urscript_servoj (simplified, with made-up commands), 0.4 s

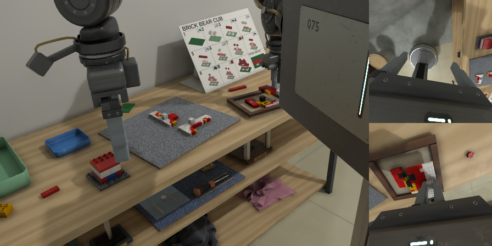R joints 13 115 -137 107 30 9 -25, -113 -654 74, 0 1 -100, -99 -17 0, 15. L joints 143 -11 -134 93 -30 48 -159, 484 -23 331, 0 0 -100, 0 -100 0, 110. Torso joints 718. Base. Camera 474 467 594, -17 -87 -47, -97 24 -8
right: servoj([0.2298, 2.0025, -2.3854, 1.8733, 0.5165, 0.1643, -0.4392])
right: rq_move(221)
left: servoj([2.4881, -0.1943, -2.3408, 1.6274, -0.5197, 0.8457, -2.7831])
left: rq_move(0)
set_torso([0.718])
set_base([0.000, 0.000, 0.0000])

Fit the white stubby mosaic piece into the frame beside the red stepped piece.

right: servoj([0.2369, 1.9906, -2.3905, 1.8660, 0.5165, 0.1581, -0.4365])
right: rq_move(255)
set_base([0.000, 0.000, 0.0001])
